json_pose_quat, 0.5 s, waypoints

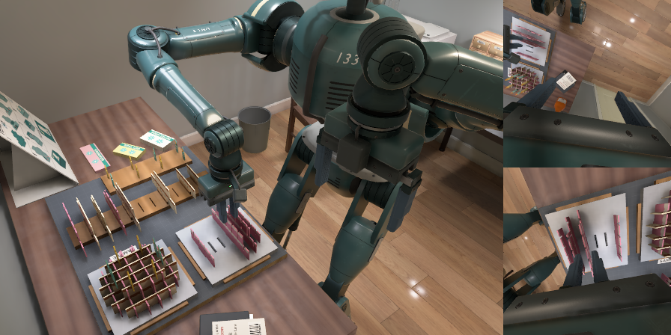R 379 -17 109, -1 0 -100, 99 -16 -1, 18. L 395 284 383, 0 0 -100, 0 100 0, 110. Base. Camera 778 477 771, -53 -56 -64, -73 69 0
{"right": {"position": [0.379, -0.017, 0.109], "rotation": [0.004, -0.761, -0.649, 0.003], "gripper": 0.018}, "left": {"position": [0.395, 0.284, 0.383], "rotation": [0.000, -0.001, 1.000, 0.000], "gripper": 0.110}, "base": [0.000, 0.000, 0.000]}

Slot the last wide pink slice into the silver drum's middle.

{"right": {"position": [0.424, -0.063, 0.151], "rotation": [0.004, -0.762, -0.647, -0.002]}, "left": {"position": [0.395, 0.284, 0.382]}}
